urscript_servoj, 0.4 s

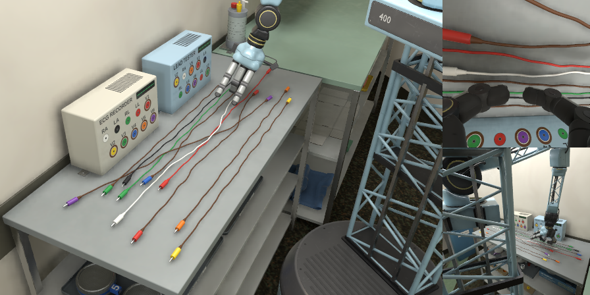R joints 83 64 9 115 -46 -13 -77, 290 -529 38, 32 -11 -94, 70 69 16, 16, tips 0 -21 158, 30 125 157, 0 19 160, -30 125 157. Torso joints 756. Base. Camera 1052 678 790, -42 -70 -57, -87 49 4
servoj([1.4408, 1.1214, 0.1564, 2.0127, -0.7978, -0.2261, -1.3384])
rq_move(228)
set_thumb([0.000, -0.021, 0.158])
set_index([0.030, 0.125, 0.157])
set_middle([0.000, 0.019, 0.160])
set_ring([-0.030, 0.125, 0.157])
set_torso([0.756])
set_base([0.000, 0.000, 0.0000])

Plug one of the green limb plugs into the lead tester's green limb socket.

servoj([1.4182, 1.1767, 0.1296, 1.9748, -0.7891, -0.2551, -1.3429])
set_thumb([0.000, -0.020, 0.158])
set_index([0.030, 0.126, 0.156])
set_ring([-0.030, 0.126, 0.156])
set_base([0.000, 0.000, -0.0002])
